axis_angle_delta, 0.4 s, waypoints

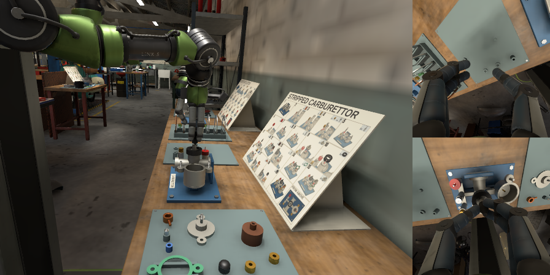R 411 21 140, -1 -9 -100, 2 -100 9, 4, tips 0 -10 144, 12 11 146, -12 12 146. L 397 238 145, 15 18 -97, -62 -75 -24, 40, tips 0 29 146, 12 -28 146, -12 -28 146. Base. Camera 388 -641 331, 8 96 -28, 100 -7 6

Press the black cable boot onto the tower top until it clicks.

right position: -0.1 0.0 -0.5; gripper: 0.0; thumb: 0.0 1.8 -0.9; index: 0.0 -1.6 -0.7; middle: 0.0 -1.7 -0.8
left position: 0.0 0.0 0.0; rotation: 0.26 0.40 -0.88 0.1; gripper: 4.0; thumb: 0.0 0.0 0.0; index: 0.0 0.0 0.0; middle: 0.0 0.0 0.0
base: 0.0 0.0 0.0
